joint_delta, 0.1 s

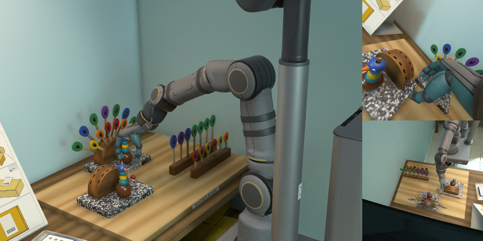R joints 12 5 2 113 32 31 -40, 504 -11 116, 0 10 -99, 99 16 2, 42, tips 13 12 105, 18 67 105, 3 67 105. Torso joints 473. Base. Camera -407 950 717, 56 -75 -35, -81 -59 -2

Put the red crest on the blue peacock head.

R480504484519430439662501t500500500i500500500m500500500 B500500500
